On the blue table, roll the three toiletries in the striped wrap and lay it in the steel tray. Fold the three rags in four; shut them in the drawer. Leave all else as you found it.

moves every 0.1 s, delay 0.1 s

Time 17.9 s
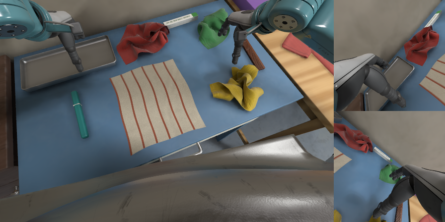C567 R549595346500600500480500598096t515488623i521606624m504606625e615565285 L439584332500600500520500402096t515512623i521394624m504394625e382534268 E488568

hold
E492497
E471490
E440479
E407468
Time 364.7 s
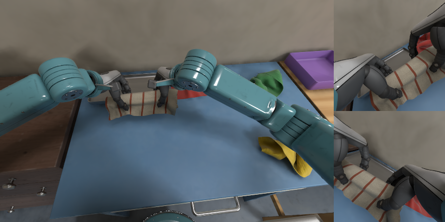C554 R493599339469595497484498599042t516506624i522564626m504563626e577580295 L467599337531595503504502400042t516495624i521438626m504437627e391568272 E494554

Rt500510500i499494498m500496499
hold
hold
hold
hold
L500500500
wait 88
R497500505 L496500505
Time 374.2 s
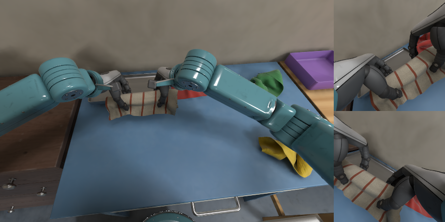C554 R493599339469595497484498599042t516506624i521563626m504563626e577580295 L467599337531595503504502400042t516495624i521438626m504437627e391568272 E494554

R493500511 L492500511
R488500518 L487500518
R485500523t500511500 L484500523m500504498
R483501525t500512500i500493498 L483501525t499488500i500507498m500505498
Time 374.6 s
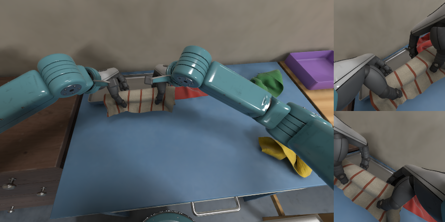C554 R490599344469595497484498599042t515506624i521563626m504563626e574579296 L464599341531595503504501400042t516495624i521438626m504437627e391567273 E494554

R483501525t500513500i500492498 L483501525t500487500
R484500525t500514500m501495498 L483500525t500486500i500508498
R484500525t500515499i499491497 L484500525t500487500
R485504525 L485504525t499488500i499507498
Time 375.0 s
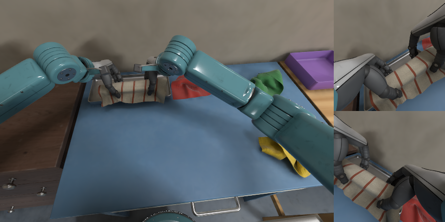C554 R483599354470595497484498599042t515506624i522564626m504563626e565576300 L457599352531595502504501400042t516495624i521438626m504437626e392566274 E494554

R487507524t500515499m500495498 L487507525
R489510524 L489510524t499490500i500505499m501504499
R491512523 L490512523m501504498
R494514516 L493514516
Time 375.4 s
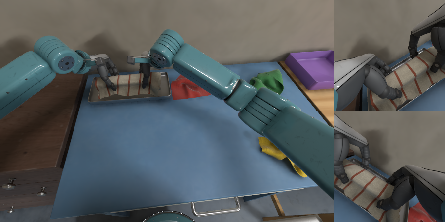C554 R478602365470595497484498599041t515507624i521564626m504563626e556572302 L451602362531595502504501400042t515495624i521438626m504437627e395565277 E494554

R497514509 L497515509i499506498e504502503
R499515503 L499515503e502503500
R500514500t500514500i500492498 L500514500e502504499
R500511499t500511500i500493499m500497499 L500512499
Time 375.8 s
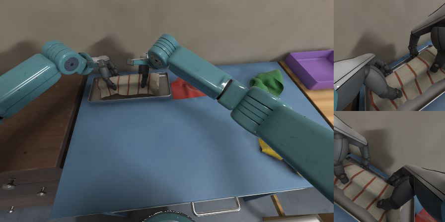C554 R476608369469595497484498599041t515507624i521564626m504563626e552572301 L449608367531595503504501400042t515495624i521438626m504437626e397566279 E494554

R500509499t500510500i500494499 L500509499
R500508500 L500507500
R500507500 L500507500
R500505499 L500505499
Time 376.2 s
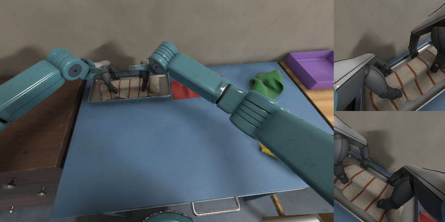C554 R476612369469595497484498599042t515506624i521564626m504563626e552574300 L449612367531595503504502400042t515495624i521438626m504437626e398568278 E494554

R500505499 L500505499
R500506500t500511500i499493498 L500506500t499489500
Rt500512499m500496498 Lt499488499i500507498m500505498
Rt499513499i500492497 Lt499487499
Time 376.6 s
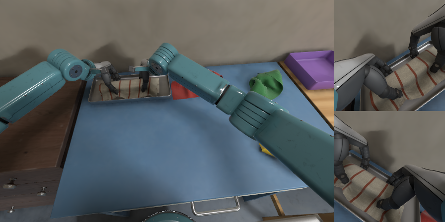C554 R476613370469595497484498599042t516506624i521564626m504563626e551574301 L449613367531595503504501400042t516495624i521438626m504438626e398568279 E494554

Rt499514499i500491497m500495498 L500505500t499486500i500508498
Rt499515499 Lt499485500m500506498
hold
R500504500t499513500i500495498m500499499 Lt499487500i500504499m500502499
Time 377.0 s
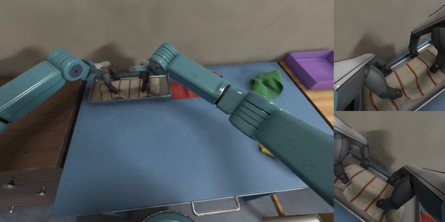C554 R476613369469595497484498599041t517506624i521563626m504563626e551574301 L449613367531595502504501400041t517495624i521438626m504438626e398568279 E494554

R501502500t499507500i500508500m500511500 L500503499t499492500i500491500m500490500
R501501500t498501500i500521500m500522500 L500502499t498498500i500479500m500483500
R501500500t498497500i500522499m500518500 L499501500t498502500i500476499m500480499
R500499500t498494500i500516499m500515499 L499500500m500483499
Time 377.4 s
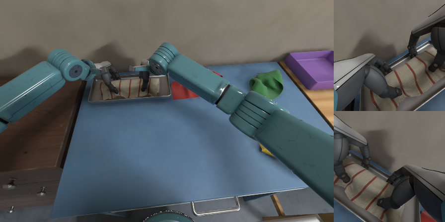C554 R476613369469595497484498599048t517510624i521573626m504574626e552574301 L449613367531595502504501400047t517491624i521429626m504429626e398568278 E494554

R500498499t498495500 L499499499t498504500
R500497499t499497500e503497502 L500498498
R501498499t500500501 L500497498t499501500
R500498499t500501500 Lt500499500
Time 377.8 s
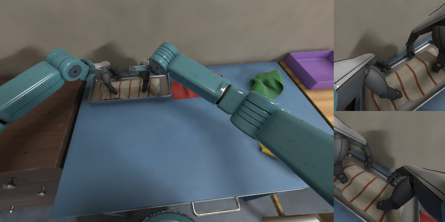C554 R476612369469595497484498599069t515504624i522588625m504588625e552574301 L449612366531595503504501400069t515496624i522412625m504412625e397568278 E494554

R500498498 L500498498
R500498497 L500498498
R501499497 L500498497
hold
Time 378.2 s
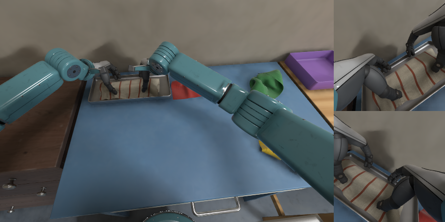C554 R476611368469595497484498599068t515505624i522588625m504589625e553574301 L449611365531595503504502400068t515495624i522411625m504412625e397568277 E494554

R500500500
hold
hold
R500499499 L500499500
R501494499 L500494499
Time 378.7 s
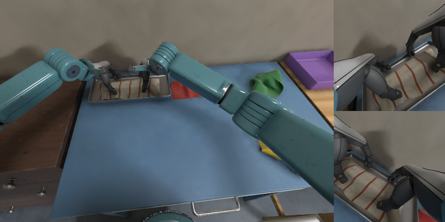C554 R476611368469595497484498599068t515505624i522588625m504589625e553574301 L449611365531595503504502400068t515495624i522411625m504412625e396568277 E494554

R503487499 L498487498
R506479497500499499500 L496480497500501501500
R508475495501497498500 L495475494500502502500
R511474493501496497500 L494474492501504504500
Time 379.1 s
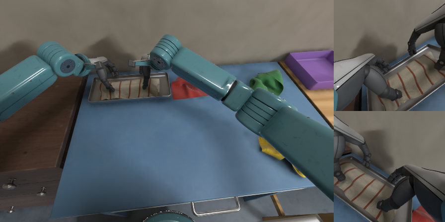C554 R478605366470595497483498599068t515505624i522589625m504589625e555573302 L448605364530595503503502400068t515495624i522411625m504412625e395566277 E494554

R514476492502496495500 L494476489501506505500
R517480489502496495500 L495480487501506505500
R520485487501496495500 L495484485500504504500
R523489486500497495500 L496489483500503504500
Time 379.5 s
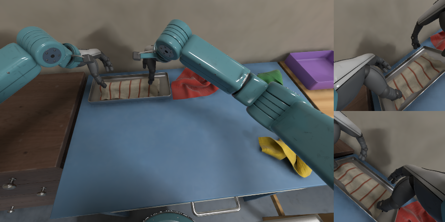C554 R485595363476597499477496597068t515505624i522589625m504589625e561570303 L446595359524597502496503400068t515495624i522411625m504412625e391561275 E494554

R523491485500497495500e523496500 L498491483500502504500
R524492485500498496500e524496499 L498492482500502503500
R524492485500498496500 L498492482500502503500
R525492484501498495500 L497492482500503503500e490491492
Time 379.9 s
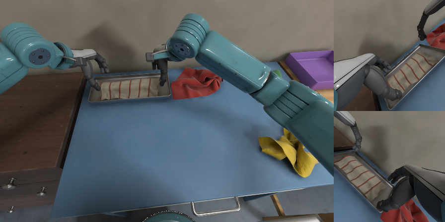C554 R495591356483598498474497596068t515505624i522589625m504589625e571569303 L444591351519598502492504400068t515495624i522411625m504412625e386559272 E494554

R524493485501498495500 L497493482500502503500
R519494488500498496500 L498494485499502503500
R513496491 L499496490
R507498495 L499498495
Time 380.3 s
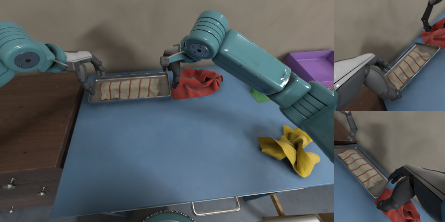C554 R504588350489599499471497596068t515505624i522589625m504589625e580568301 L443589345514599501489503401068t515495624i522411625m504412625e382556269 E494554

hold
R500500500500499499500
hold
R500500501500500500500
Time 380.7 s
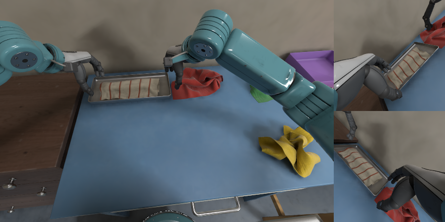C554 R505588349490599499470498595068t515505624i522589625m504589625e581568301 L443588344514599501489503401068t515495624i522411625m504412625e382556268 E494554

R499501501 L500500501
R495502503500501501500 L501502504
R489505506499502502500 L502504508500498499500
R482507510499502504500 L503507512500497497500
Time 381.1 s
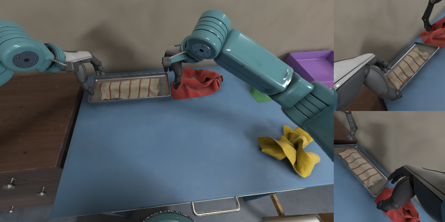C554 R504589350489599499471498596068t515505624i522589625m504589625e580568301 L443589345514599501489503401068t515495624i522411625m504412625e382556269 E494554

R478509513499503505500 L504509516500496496500
R475510515499503506500 L505510517500496496500
R475511515499503506500 L505510517500496496500
R475510514499503506500 L504510517500496496500
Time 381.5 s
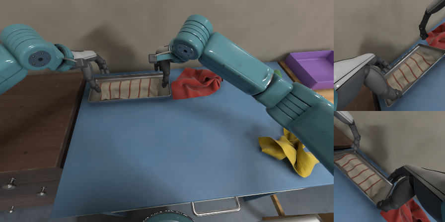C554 R494593356481598497475498597068t515505624i522589625m504589625e573570302 L445592351520598501495503400068t515495624i522411625m504412625e386559272 E494554

R475510514499504505500 L505510518500496495500
R477513514499504505500 L505513517500496496500
R478516514500504505500 L505516515500496496500
R480518513499505504500 L505519513500497496500
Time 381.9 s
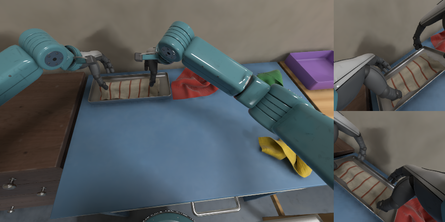C554 R484598362474596497480498598068t515505624i522589625m504589625e563571303 L447597359526597502501502400068t515495624i522411625m504412625e390562275 E494554

R482519512499505503500 L504519513500498496500
R487518509499503503500 L503518509
R492516505 L502515505500499499500
R496513502 L501513502
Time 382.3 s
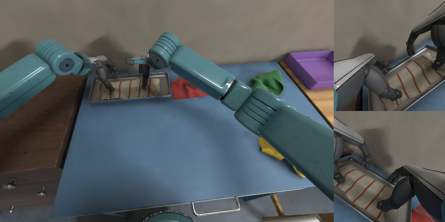C554 R477605367469595496486499599068t515505624i522589625m504589625e554572302 L449605363530595502503501400068t515495624i522411625m504412625e394566277 E494554

R499512500 L500513501
R500512500e501503499 L501513500
R500512500e501502499 L501512500
R500510500500501500500 L500509500
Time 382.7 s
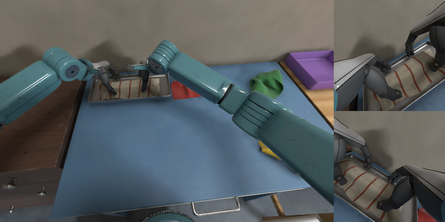C554 R476611367469595497486499599068t515505624i522589625m504589625e553574301 L450611363530595503504501400068t515495624i522411625m504412625e396568276 E494554

R500507500 L500507500
R499504500
hold
hold
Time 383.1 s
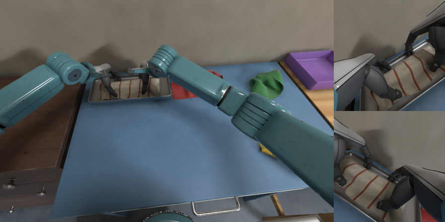C554 R476613367469595497486499599068t515505624i522589625m504589625e553575300 L450613364530595503504501400068t515495624i522411625m504412625e396569276 E494554

hold
Rt500506500i500494500m500495500 Lt500494500i500505500m500505500
hold
Rt500506500i500494500m500495500 Lt500495500i500506500m500505500
Rt500505500i500495500m500495500 Lt500495500i500505500m500505500
Rt500504500i500495500m500495500 Li500505500m500505500
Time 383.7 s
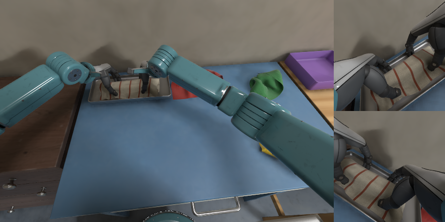C554 R476613367469595497486499599058t515510624i521583625m504584625e553575300 L450613364530595503504502400058t515490624i521417625m504417625e396569276 E494554

Rt500504500i500495500m500495500 Lt500496500i500505500m500505500
Rt500504500i500495500m500495500 Lt500496500i500505500m500505500
Rt500504500i500495500m500495500 Lt500496500i500505500m500505500
Rm500495500 Lt500496500i500505500m500505500
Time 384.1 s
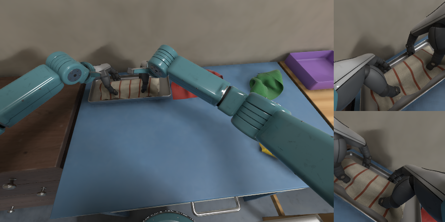C554 R476613367469595497486499599049t515514624i522577625m504578625e553575300 L450613364530595503504502400048t515486624i521422625m504423625e396569276 E494554

Rt500505500i500495500m500495500 Lt500495500i500505500m500505500
Rt500505500i500495500m500495500 Li500505500m500505500
Rt500505500i500495500m500495500 Li500505500m500506500
Rt500501500i499495500m500495500 Lt500499500i500506500m500506500
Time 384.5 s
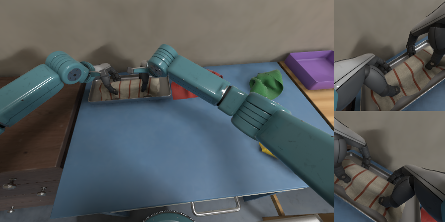C554 R476613367469595497486499599043t515515624i522573626m504573625e553575300 L450613364530595503504502400044t515485625i522426626m504426626e396569276 E494554

Ri499494500m500494500 Li499506500m500507500
Ri500493500m500494500 Li499507500m500501499
Rt499502500i500493499m500493499 Lt499498500i500508500
Ri500492499m500493499 Li500509499
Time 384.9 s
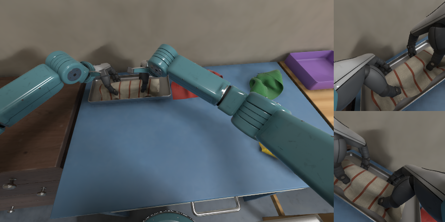C554 R476613367469595497486499599042t516513625i521570626m504570626e553575300 L450613364530595503504502400043t516488625i521430626m504430626e396569276 E494554

Rt499503500i500492499m501493499 Lt499494499i500506498m500503499
Rt499503499i500495499m501493499 Lt500489499i499508497m500505499
Rt499503500i500498499m500496499 Lt500488499
Rt499508500i499495499 Lt500488499
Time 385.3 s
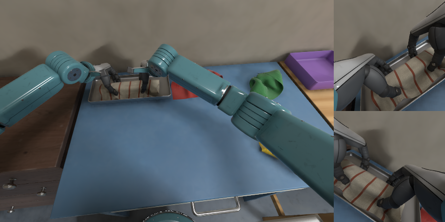C554 R476613367469595497486499599042t516508625i521566626m504566626e553575300 L450613364530595503504501400042t516489624i521432626m504431625e396569276 E494554

Rt500513499i499493498m500496498
hold
Ri500492498
hold
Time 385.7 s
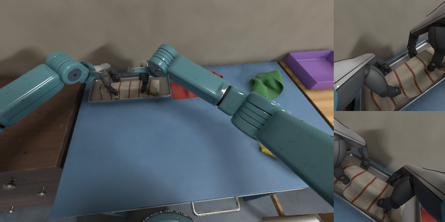C554 R476613367469595497486499599041t516509624i521566626m504565626e553575300 L450613364530595502504501400042t516488624i521432626m504432625e396569276 E494554

R501502500
hold
hold
hold
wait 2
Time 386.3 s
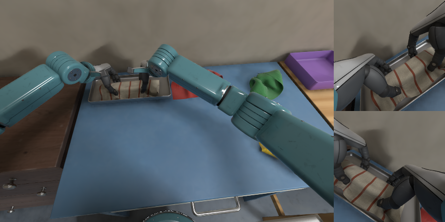C554 R476613367469595497486499599041t516509624i521565626m504565626e553575300 L450613364530595503504501400041t516488624i521432626m504432625e396569276 E494554

hold
hold
hold
hold
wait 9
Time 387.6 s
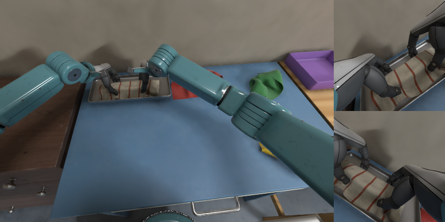C554 R476613367469595497486499599041t516509624i521565626m504565625e553575300 L450613364530595503504501400041t516488624i521432626m504432625e396569276 E494554

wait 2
R500502500t499513499 Li500508498
R500500500t499514499i499492498m500496499 L500499500t500488499
R500498500 L500497500m500503499
R500496501 L500495501
R500495501 L500494501
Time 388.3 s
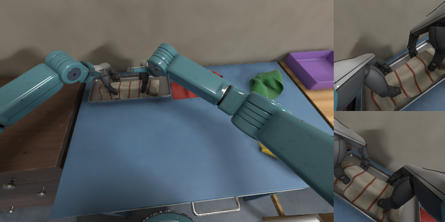C554 R476612367469595497486499599041t516509624i521565626m504565626e553574300 L450612364530595502504501400041t516488624i521432625m504432625e396569276 E494554

R500494501501500500500i500492498 L500493501501500500500t499489499i500507499m500502500e497495501
R500491502504500500500t500514499 L500491501504500500500t499492499i500505499e495496499
R500489503507500501500i500493498m500494498 L500489502507500501500t499492499i500505499e495498496
R500488503509500501500t500514499 L500489502509500501500t499491499i500506499m500504499
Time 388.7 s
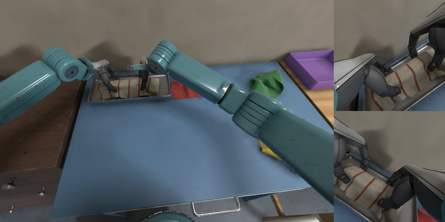C554 R476609367469595500486496599038t516511624i521561625m504567626e553574301 L450609364530595506504505400040t516488624i521433626m504431626e395567276 E494554

R500488502509500501500t500512499i500496499m500493497 L500488503509500501500t500490500
R499489502509500501500m501492497 L500489503509500501500t500493499i500505499m500504499
R499490503510500501500t500510499 L500490503510501501500t500493499i499505499m500504499
R500493502508500501500t500510499i500499500m501491497 L500493502509500500500t499498501i500502501m500503501
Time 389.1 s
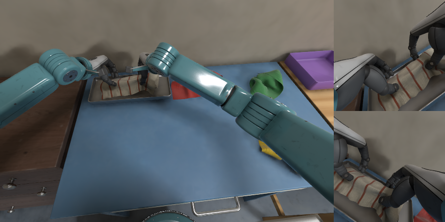C554 R475604369468594513487482597030t516516624i521555623m504567627e556575300 L449604366529594519504518402023t516477623i521440624m504436624e393568274 E494554

Ri500499500m500490497 Lt499498501i500501501m500503501
R500499501501500500500t500510499 L500500501501500500500t500497501i500502501m500503501
Ri500499500 Lt500495500i500504500m500505500
Rt499511499i500499500m501490497 Lt500494500i500504500m500505500
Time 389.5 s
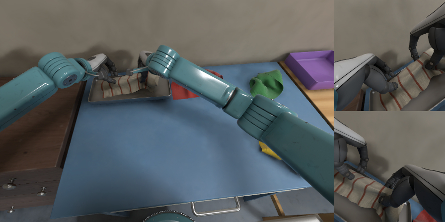C554 R476603370467593518487477596029t517517624i521554623m503567627e557576300 L449602367528593525504524403016t515473624i521443625m504440625e392569273 E494554

Ri500498500m501489497 L500500500t500495500i500505500m500505500
Lt500495500i500505500m500505500
Rt499511498i500498500m501489496 Lt500495500m500505500
Ri500498500m501488496 Lt500495500m500504500
